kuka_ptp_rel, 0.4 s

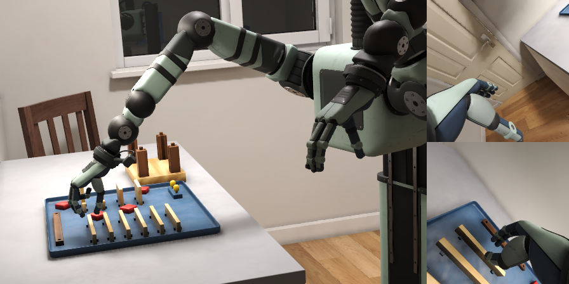R joints 122 12 6 83 14 -1 0, 639 -287 61, 0 0 -100, 96 -27 0, 20, tips 13 23 104, 20 55 105, 6 56 105, -8 34 56. L joints 156 -13 -59 121 -56 -13 -14, 437 353 266, 0 0 -100, -100 0 0, 81, tips 13 10 103, 18 -89 104, 3 -89 105, -11 -90 102. Torso joints 683. Base. Camera 1144 1218 554, -48 -85 -22, -86 50 -7

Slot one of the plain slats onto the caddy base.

R: PTP_REL {A1 -2.64, A2 -0.02, A3 0.15, A4 -0.49, A5 -0.25, A6 2.50, A7 0.80}
R: GRIP(19.7)
